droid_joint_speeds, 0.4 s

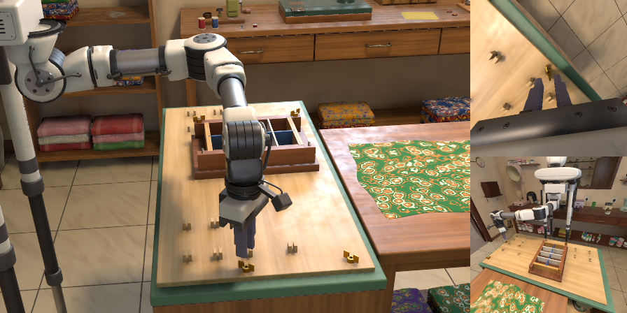R joints -4 94 95 93 86 85 -56, 647 -364 69, 0 1 -100, -53 -85 0, 20. Torso joints 603. Base. Camera 572 -1279 743, 6 88 -46, 100 -8 -2

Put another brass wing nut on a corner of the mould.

[0.01, -0.08, 0.09, -0.01, 0.09, -0.09, 0.00, 0.81, 0.000, 0.000, 0.000, 0.000]
